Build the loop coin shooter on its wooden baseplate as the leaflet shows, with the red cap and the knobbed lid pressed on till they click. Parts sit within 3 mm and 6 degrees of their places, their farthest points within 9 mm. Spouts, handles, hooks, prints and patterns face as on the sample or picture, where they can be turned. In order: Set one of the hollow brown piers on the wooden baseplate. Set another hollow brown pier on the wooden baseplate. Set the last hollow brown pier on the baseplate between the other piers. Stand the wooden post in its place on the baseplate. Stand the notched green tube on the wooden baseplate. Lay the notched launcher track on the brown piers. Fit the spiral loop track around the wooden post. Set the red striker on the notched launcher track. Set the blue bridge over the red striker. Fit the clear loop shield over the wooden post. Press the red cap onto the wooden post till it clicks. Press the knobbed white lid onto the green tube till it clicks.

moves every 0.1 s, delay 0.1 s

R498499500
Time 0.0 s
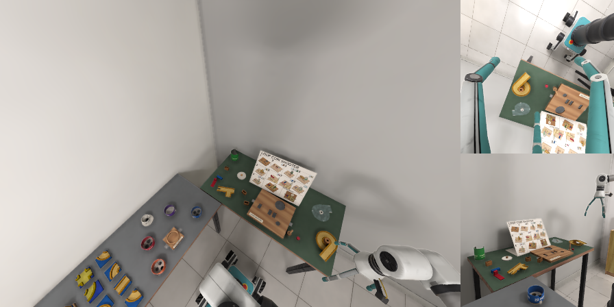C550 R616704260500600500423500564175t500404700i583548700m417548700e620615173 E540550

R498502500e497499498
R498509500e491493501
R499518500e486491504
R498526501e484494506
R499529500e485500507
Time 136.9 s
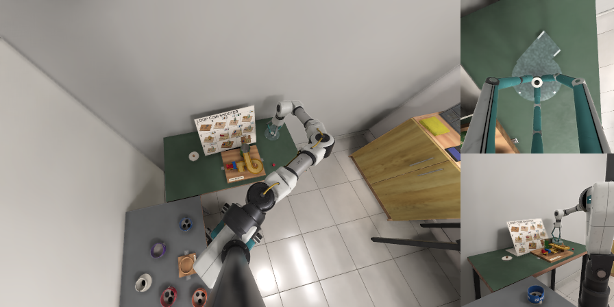C564 R580758416500600500581500442021t500483698i514508698m486508698e600656332 E452564

R499487496500499500500
R494479488500495500500
R487475477500491500500
R480473465500486500500e516500478
R476474455500482500500
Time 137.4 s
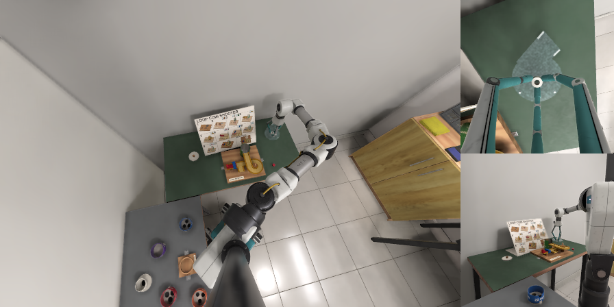C564 R578752412500600500585500448021t500483699i514508698m486508698e605655326 E452564

R473475450500479500500
R471476448499478500500
R470476448499477500500e513496475
R470477448499477500500e513498474
R471477448499478501500e511499476
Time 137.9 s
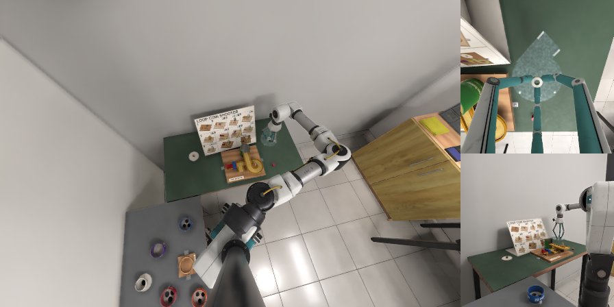C564 R566741391500600501597500477021t500483699i514508698m486508698e612653313 E452564

R471477448499478501500e510497477
R471477448499478501500e507497481
R471478448499478500500e506497483
R471479450499478500500e505498486
R472482451499478500500e505498487
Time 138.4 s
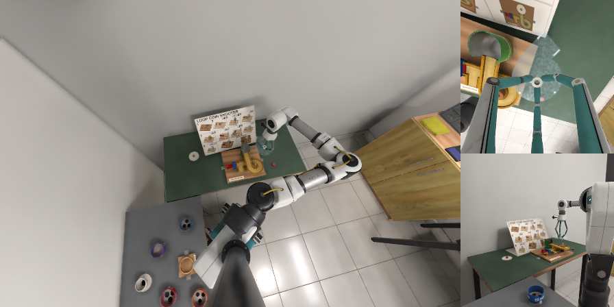C564 R552731367500600501599500514021t500483699i514508698m486508698e616652304 E452564

R473486452499479500500e504499489
R474490454499480501500e503500490
R476497458499482501500e502499493
R479505463499485500500e502501497
R485512474499489500500
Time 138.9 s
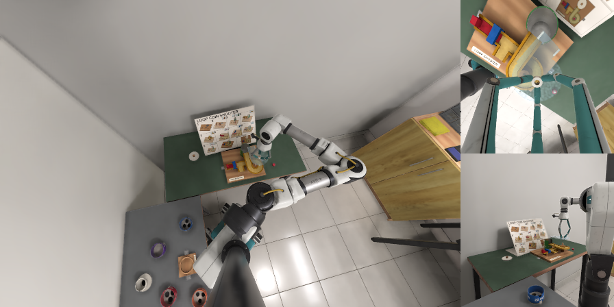C564 R543728349499600500592500540021t500483699i514508698m486508698e617651301 E452564

R491516485
R496512493500497500500
R498506497500499500500
hold
hold
